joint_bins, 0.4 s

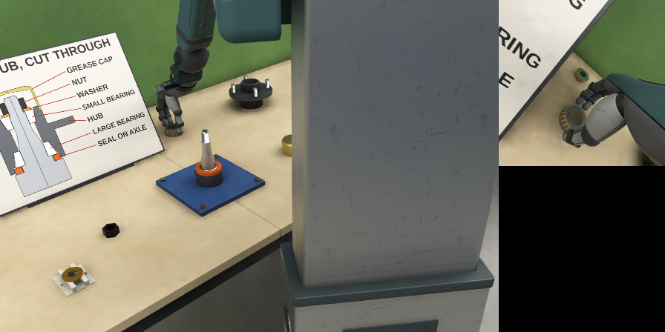R joints -30 97 59 -13 0, 593 326 25, 0 0 -100, 87 50 0, 50, tips 15 14 125, 24 78 125, 6 79 126. Torso joints 936. Base. Camera -648 213 599, 86 -5 -50, -9 -99 -5

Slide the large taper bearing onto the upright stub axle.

128 133 121 130 128 70 128 132 128 128 123 128 128 125 128 128 128 128 128
